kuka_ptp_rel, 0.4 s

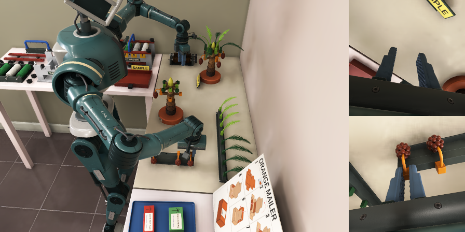R joints 77 51 -98 100 -93 64 139, 449 -203 929, 0 21 -98, -100 1 0, 10. L joints 99 83 -109 111 87 -80 55, 379 415 1011, 0 1 -100, 45 -89 -1, 35. Torso joints 494. Base. Camera 429 -978 1823, -5 75 -66, 100 7 0

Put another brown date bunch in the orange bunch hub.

R: PTP_REL {A1 3.17, A2 1.33, A3 1.95, A4 2.43, A5 2.27, A6 4.06, A7 0.81}
R: GRIP(0.0)
L: PTP_REL {A1 -0.02, A2 0.00, A3 -0.01, A4 -0.07, A5 0.02, A6 0.04, A7 -0.07}
